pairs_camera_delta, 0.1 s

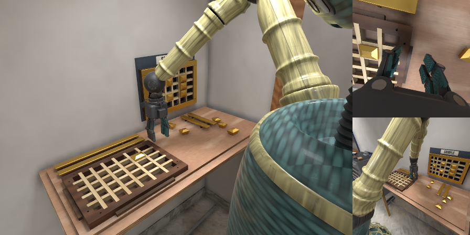R -79 72 928, 3 91 40, 80 -26 53, 56. Camera 533, -3 -91 -41

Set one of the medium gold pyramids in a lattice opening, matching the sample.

position x=+39 y=-21 z=+44 rotation rx=+0.6 ry=+2.5 rz=+0.6
